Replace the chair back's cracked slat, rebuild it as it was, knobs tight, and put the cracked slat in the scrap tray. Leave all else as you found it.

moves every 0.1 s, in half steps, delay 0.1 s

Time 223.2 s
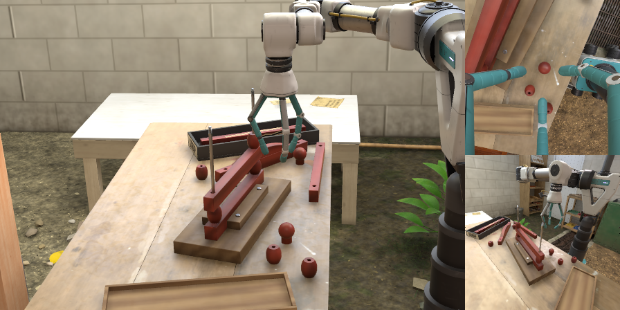C523 R523668650500600501594500465056t500466699i530517699m470517699e549603736

R531570393
R531570393
R530572391
R530572391
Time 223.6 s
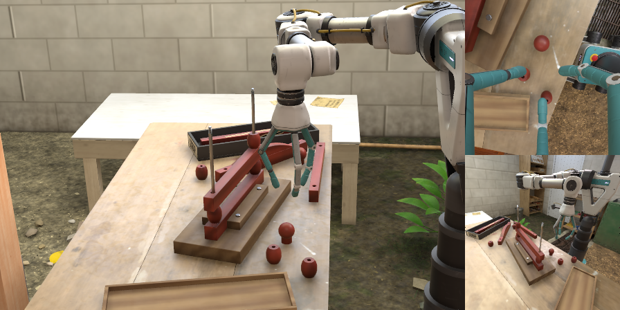C523 R528680634500600501594500465056t500466699i530517699m470517699e537613721

R530572394e461554407
R528572406e472550416
R524570420
R516562448
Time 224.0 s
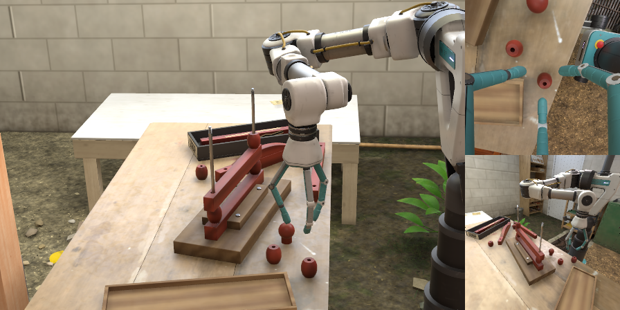C523 R533695613500600501594500465056t500466699i530517699m470517699e529623703

R509552471
R505532491
R503514497
hold
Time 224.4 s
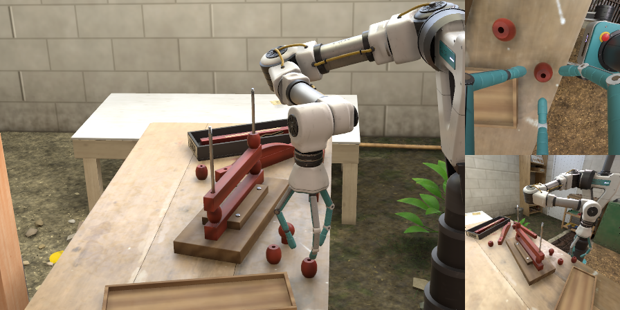C523 R535705606500600501594500465056t500466699i530517699m470517699e529629696

hold
hold
R501512498
R501528498
R501544498
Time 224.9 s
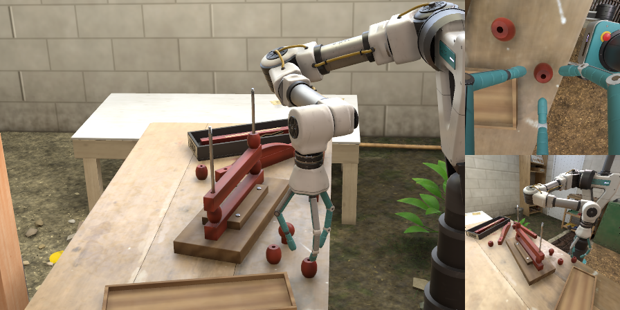C523 R535705606500600500594500465056t500466699i530517699m470517699e529630697

R501548498
R503544500
R504534498
R501520498
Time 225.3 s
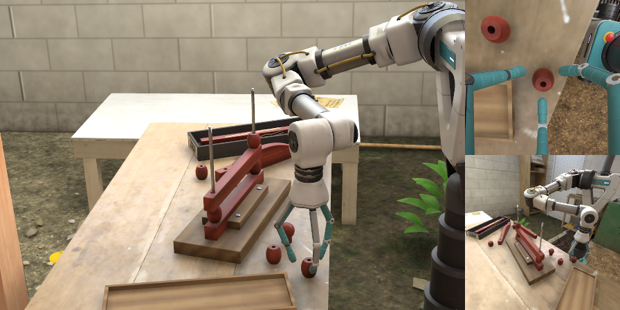C523 R535714606500600500594500465056t500466699i530517699m470517699e530634697

hold
hold
Rt500502500i498499500m502499500
Rt500508500i493496500m507496500
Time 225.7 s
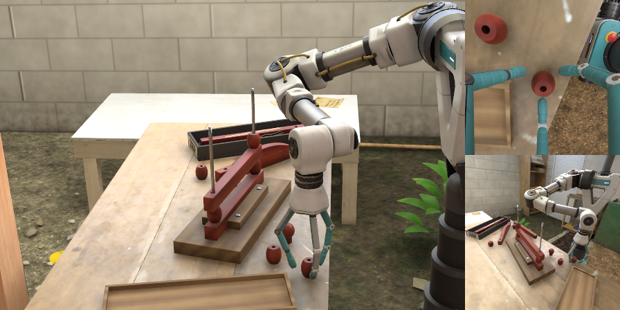C523 R535717606500600500594500465056t500466699i530517699m470517699e531636696

Rt500511500i490494500m510494500
Rt500511500i490494500m510494500
Rt500511500i490494500m510494500
Rt500507498i490494497m510494497
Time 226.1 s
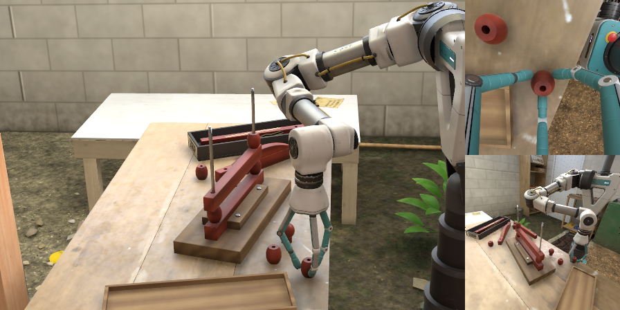C523 R535717606500600500594500465034t500477699i520512700m479512700e531636697

Rt500521492i472484488m528484488
Rt500534484i456474475m544475475
Rt500537483i454473473m546474473
Rt500535485
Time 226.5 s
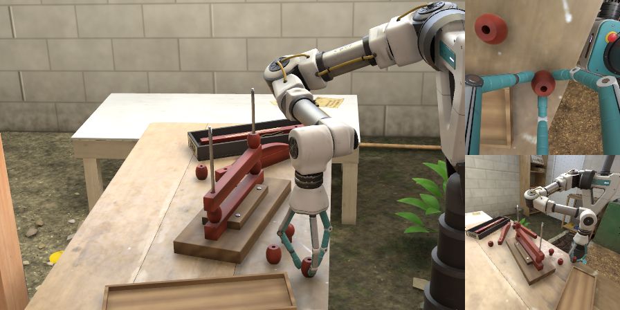C523 R535717606500600500594500465029t500481698i518512699m482511699e531636697

Rt500533486i454472473m545473474
hold
hold
R501474498
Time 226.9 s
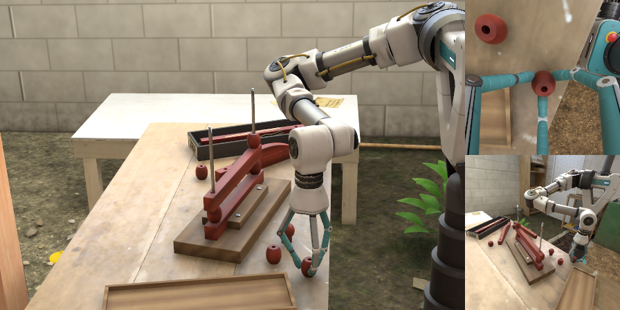C523 R535717606500600500594500465029t500481697i518512699m482511699e531636697

R500448500
R489416507
R478398513
R464388524
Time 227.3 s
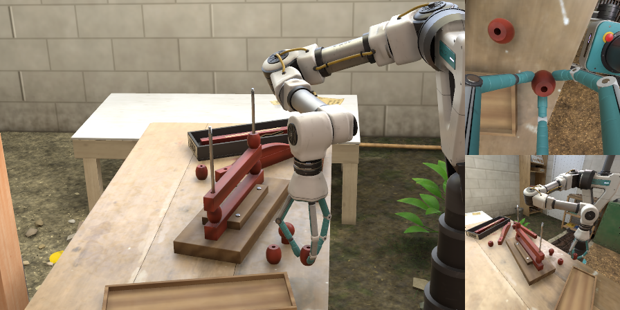C523 R534707607500600500594500465028t500481697i518512699m482511699e530632697

R453386531
R445388537i455471473m546475474
R442390537
R442390537
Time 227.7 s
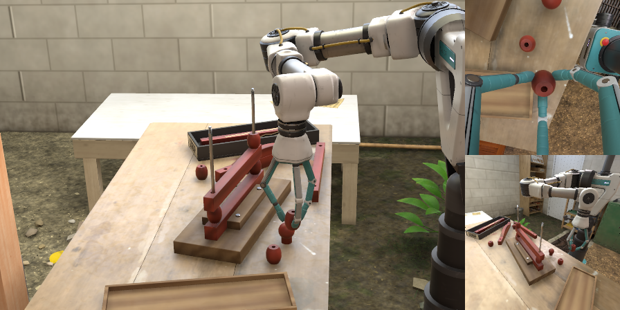C523 R527690612500600500594500465028t500481697i518511699m482511699e528619703

R442390537
R442390537
R441390539
R441390539
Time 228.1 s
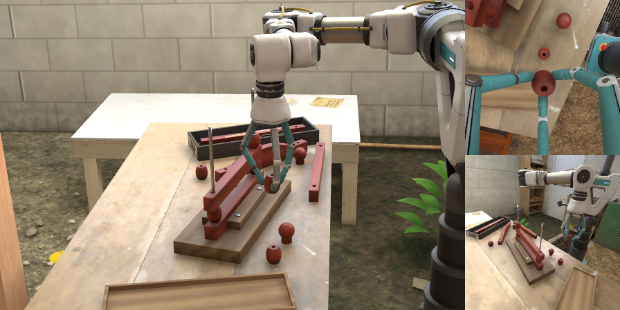C523 R516671619500600500594500465028t500481697i519511699m482511699e529607709

R439392540e512436523
R437396543e514422520
R434398544e515418516
R431400544t500533487i453472472m545474474e515428513
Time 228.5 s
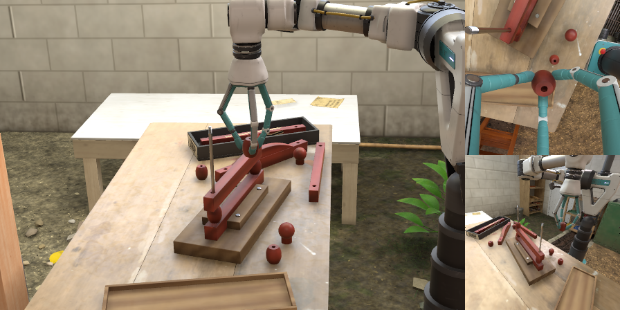C523 R505652626500600500594500465028t500481697i519511699m482511699e531595712

R428404547e516424509
R424420549e515438505
R423438550e512462505
R439472540e504490501
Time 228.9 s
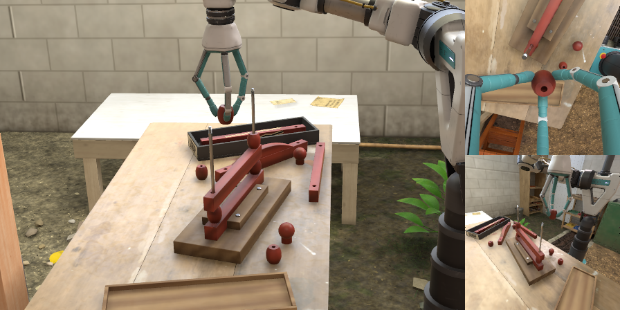C523 R490634636500600500594500465028t500481697i518511699m482511699e534582714

R458500527
R480512512
hold
hold
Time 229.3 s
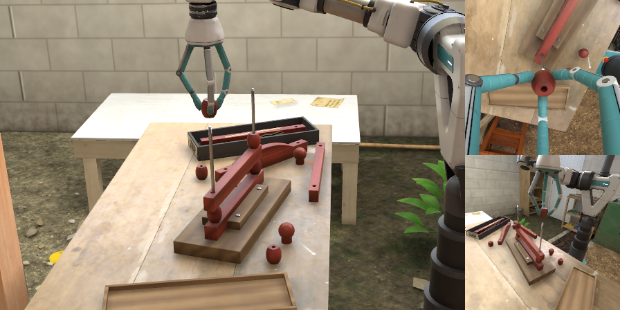C523 R482633641500600500594500465028t500481697i518511699m482511699e534581714

hold
hold
hold
hold
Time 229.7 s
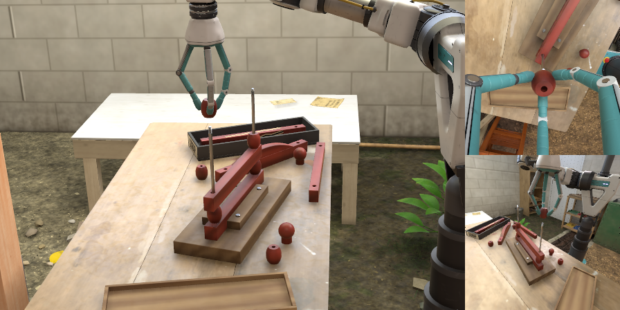C523 R482633641500600500594500465028t500481697i518511699m482511699e534581714

R504514498
R504528498
R504534498
R503526497
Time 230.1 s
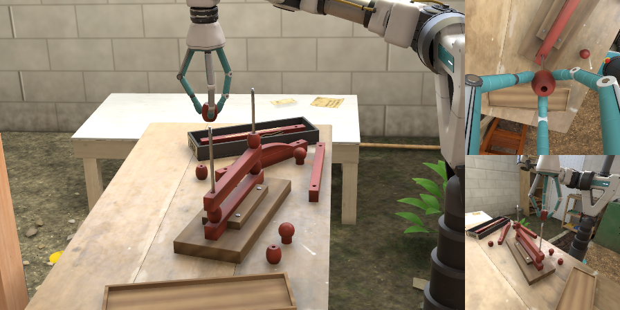C523 R483636641500600500594500465028t500481697i518511699m482511699e534582714

R503522497
R503516497
R503510497t500532488i453471471
hold
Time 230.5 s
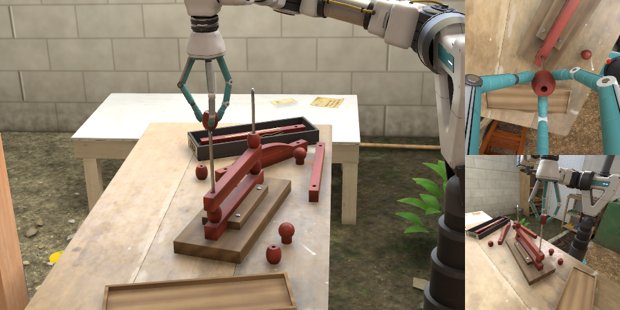C523 R483640641500600500594500465028t500481697i518511699m482511699e534585715

hold
hold
R501512498
R501528498
R501548498
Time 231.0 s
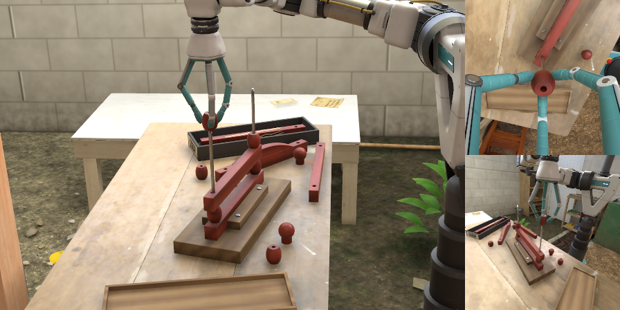C523 R483641641500600500594500465028t500480698i518511699m482510699e534585715

R501562498
R501580498e501538511
R501598498e501546511
R501608498e499552507
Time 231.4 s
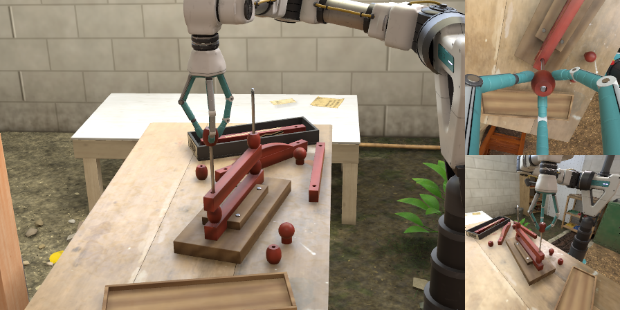C523 R482652641500600500594500465028t500480698i518511699m482510699e533591716

R503610497e502556510
R503598497e502550507
R501580498
R501556498i454471472m546476474
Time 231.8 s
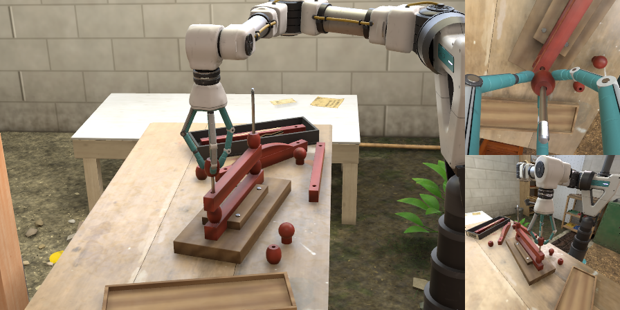C523 R482671641500600500594500465029t500480698i518511699m482510699e533599717

R501538498t500525492i464477481m536481483
R501520498t500508498i487492496m513493496
Rt500499500i500501500m499500500
Rt500499500i500501500m499500500
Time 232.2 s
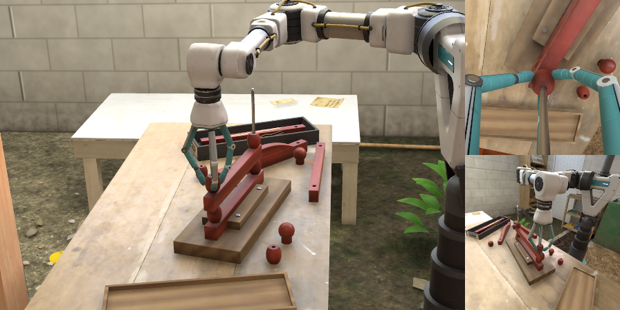C523 R482680641500600500594500465030t500479698i519511699m482511699e533604717

Rt500498500i501501500m499500500
Rt500498500i501500500m499500500
Rt500494500i505503500m494503500
Rt500494501i506503500m493504500
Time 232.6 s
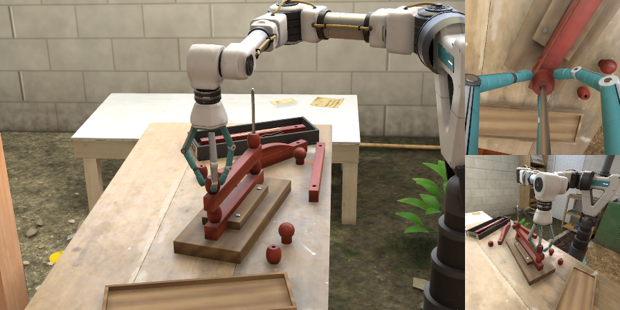C523 R482680641500600500594500465035t500477698i521513700m479512699e533604717

Ri504502500m495503500
Rt500498501m499501500
hold
Rt500499500
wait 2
R503474497t500494500i505503500m495503500
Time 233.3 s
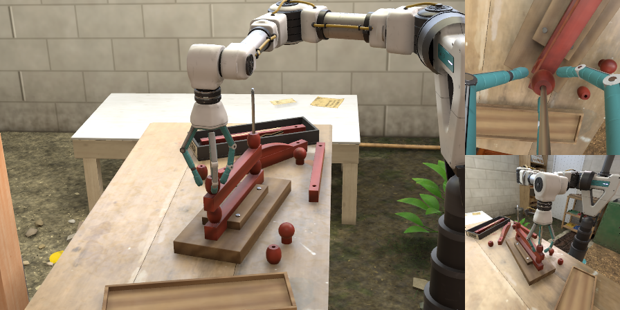C523 R482680641500600500594500465048t500470699i526515700m474515699e533604717

R503444497t500489500i510505500m491506500
R503408497500498500500i509505500m491505500
R503384500500496500500m495503500e501444498
R501370498e503436497
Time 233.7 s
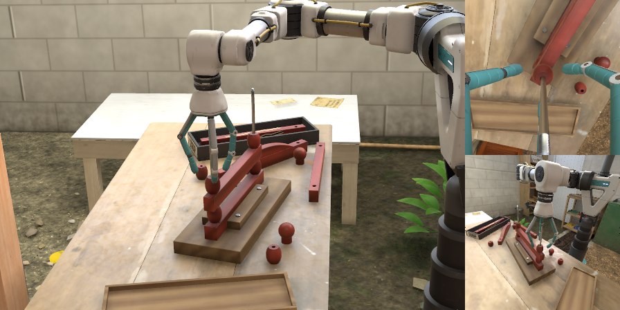C523 R482670641500600500594500466068t500459699i535520700m465520699e533601717

R503364497500496500500e504434495
R506364500e505436494
R512370510501496498500
R533398539501496498500
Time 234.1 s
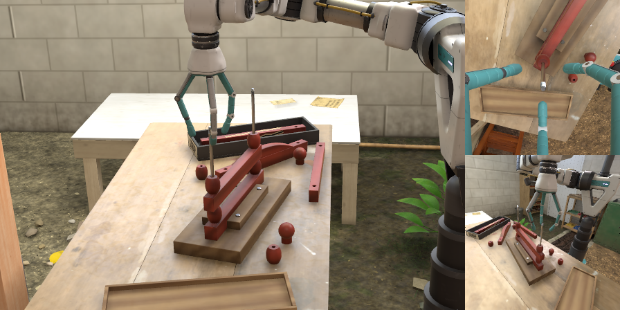C523 R482649641499600500595500467070t500459699i536521700m465521699e534589716

R555434568501494498500
R573472594
R579496604500496500500
R582510607500496500500e589516599
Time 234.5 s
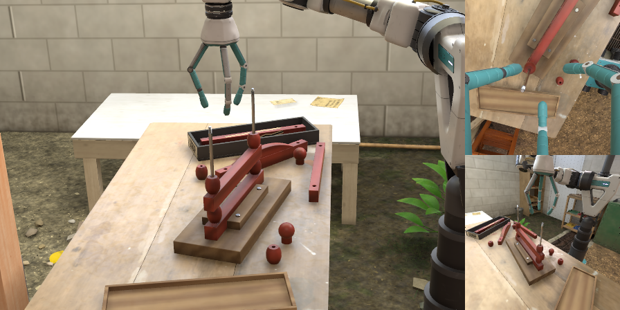C523 R492636654500600500596500470070t500459699i536521700m465521699e541584725

R582514604
R583512603501496498500
R583512603501496498500
R582514604501496498500
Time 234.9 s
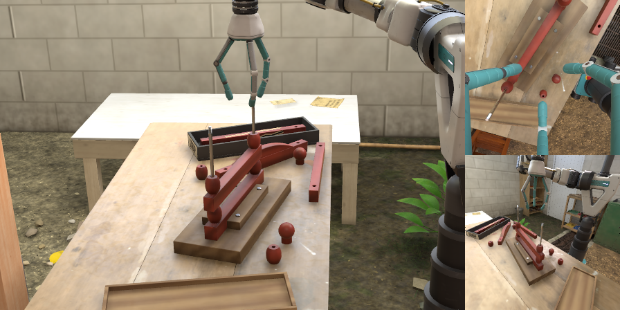C523 R506638673499600500596501473070t500459699i536521700m465521699e557587742

R582514604501496498500
R583514606501496498500
R582512604501496498500
R582518604501496498500
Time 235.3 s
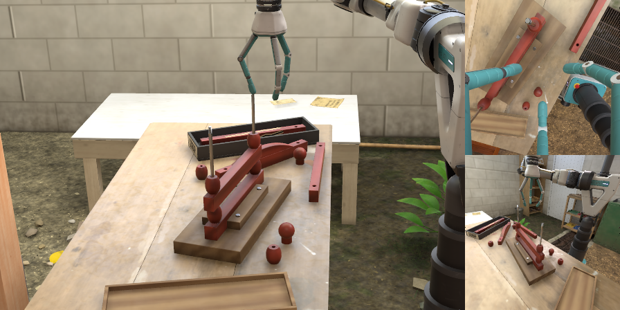C523 R520641692499600500597501475070t500459699i536521700m465521699e578592755

R579524602501496498500
R576544596501496498500
R569562588501496498500
R561584576
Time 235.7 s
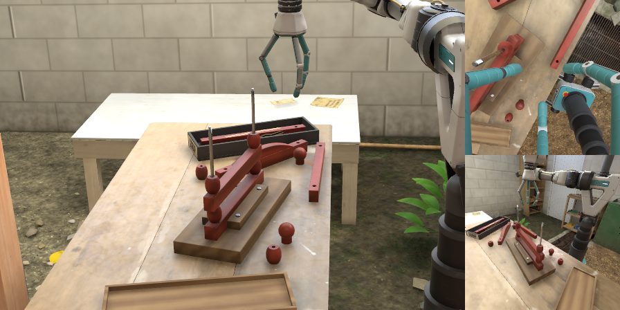C523 R534647711500600500597500477070t500459699i536521700m465521699e602598762

R552598565500496500500e616526502
R547608556502496501500e606522496
R544612553502496501500e594516491
R544612553502496501500e584508488
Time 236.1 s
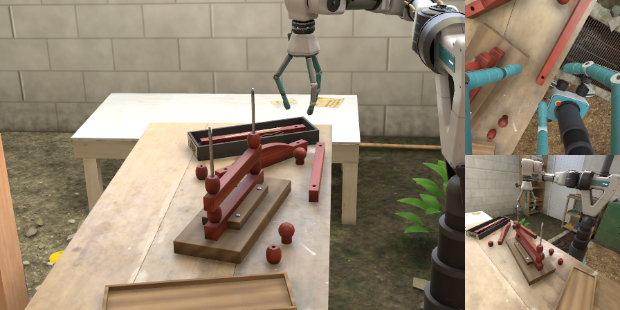C523 R543665723500600500598500480070t500459699i536521700m465521699e623602763

R544614553500496500500e574502487
R544614553e564498486
R542612552502496501500e553494487
R538606545e538496490
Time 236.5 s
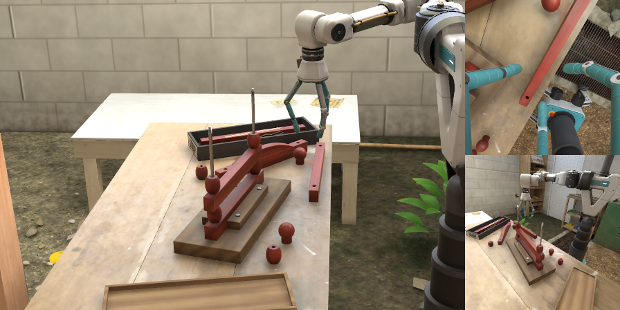C523 R551686732501600499598499482070t500459699i536521700m465521699e636603761

R531596537502496501500
R520580523
R511560512
R506534502
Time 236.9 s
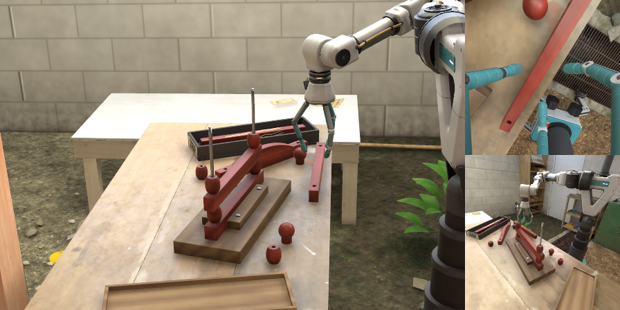C523 R555702739500600500599500484070t500459699i536521700m465521699e641602760

hold
hold
hold
hold
R500512497
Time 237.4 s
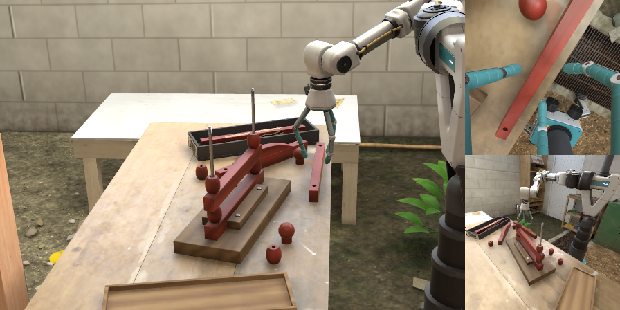C523 R556706739500600500599500484070t500459699i536521700m465521699e640602760

R500528497
R498542499
R498544499
R501540498
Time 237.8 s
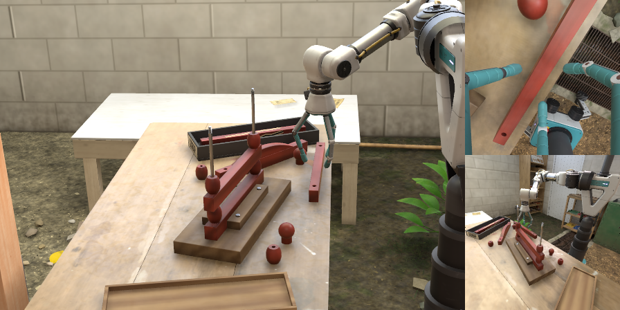C523 R556709739500600500599500484070t500459699i536521700m465521699e638602760

R503532497
R501518498
hold
hold
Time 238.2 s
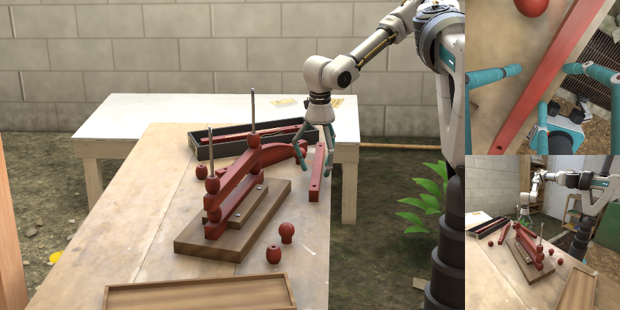C523 R555717739500600500599500484070t500459699i536521700m465521699e634602761

R503498497t500503500i497499500m502499500
Rt500508500i493496500m507496500
Rt500512500i489494500m510494500
Rt500512500i489494500m510494500
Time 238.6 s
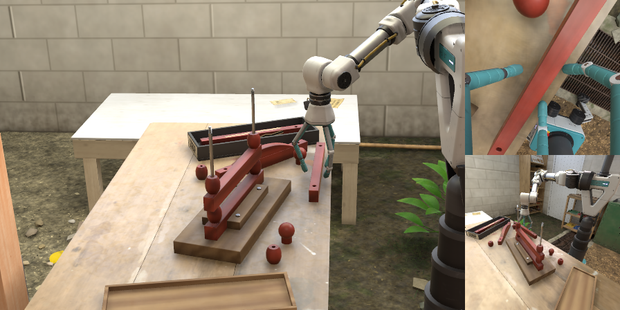C523 R555717739500600500599500484063t500462699i533519700m467519699e634602761

Rt500512500i489494500m510494500
Rt500512500i489493500m510494500
Rt500501500i498498499m502499500
Rt500514495i483489493m517489494
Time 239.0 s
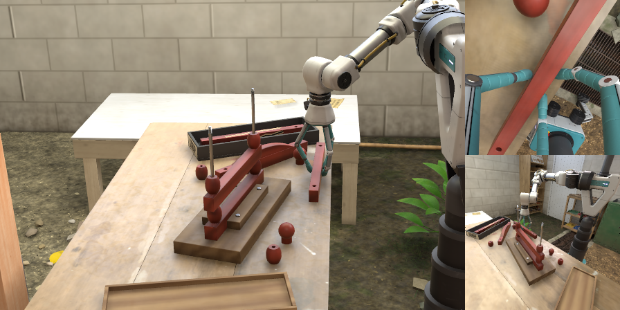C523 R555717739500600500599500484034t500477700i520513700m479513700e634602761

Rt500529488i467478483m533479484
Rt500539483i458472476m542473476
Rt500537484i466474479m533475479
Rt500541483i468473479m531474480
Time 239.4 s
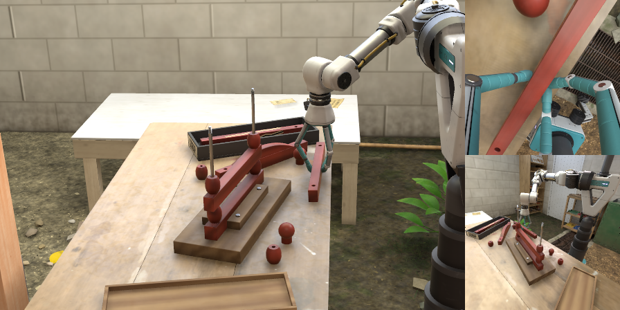C523 R555717739500600500599500484017t500478698i504511695m495511695e634602761

Ri469472479m531473480
hold
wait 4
R501494498i470470479m530472479
hold
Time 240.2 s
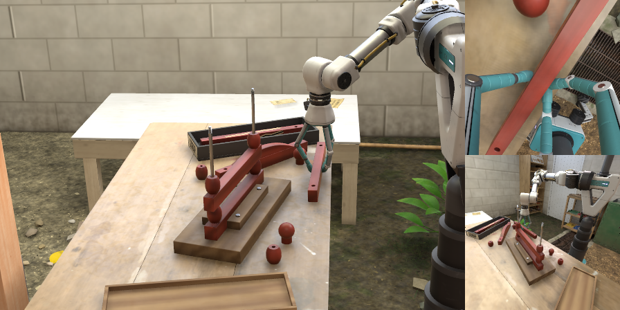C523 R555717739500600500599500484017t500479698i503511695m496511695e634602761

hold
hold
R501472498e514506496
R501444498m530471480e529504493
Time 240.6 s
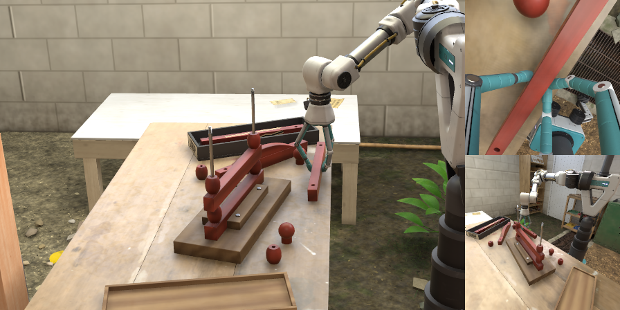C523 R555717739500600500599500484017t500479698i503511695m496511695e634602761

R500410497e542500491
R500384494e540496490
R493370486e531502492
R484366479500502500500i471469479
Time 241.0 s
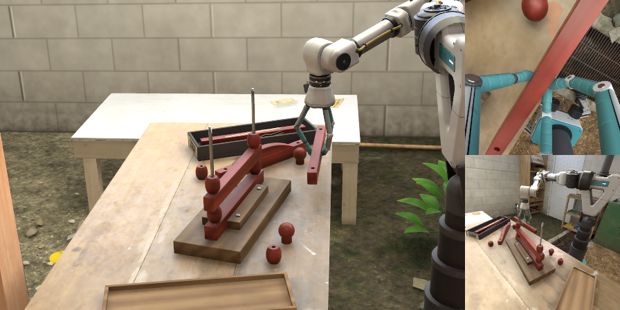C523 R555701739500600500599500484017t500479698i503511695m496511695e640602760

R472372465500504500500
R464378456500506500500
R456382447500506500500
R453382444501506498500m529470480
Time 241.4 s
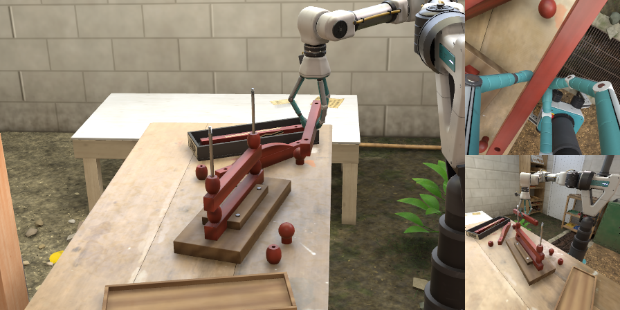C523 R550679733499600500598501481017t500478698i503511695m496511695e639602760

R453382444500506497500
R453384444498506499500
R452386443500506500500
R448390437500508500500
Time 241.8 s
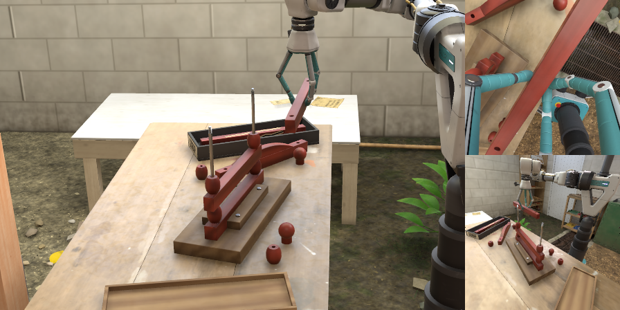C523 R541659724500600500597500478017t500478698i503511695m496511695e625602763

R442398429500508500500
R433410422
R427424414500506500500i472468479m528470480
R422440407500506500500
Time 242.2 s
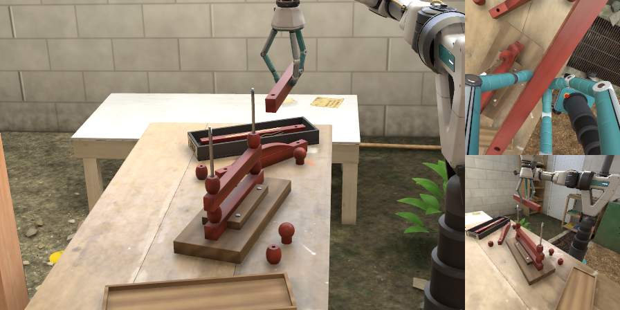C523 R530642711500600500596500474017t500478698i503511695m496511695e604598762

R417454403500508500500
R416464402
R414474400499506502500
R415482399499506502500
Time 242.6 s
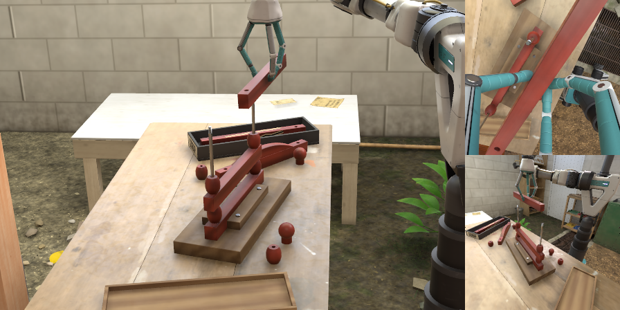C523 R517635697500600500595500470017t500478698i503511695m496510695e578594755

R418490401499508502500
R423496408
R442508429500504503500
R464516456i473468480m527470481e475468476
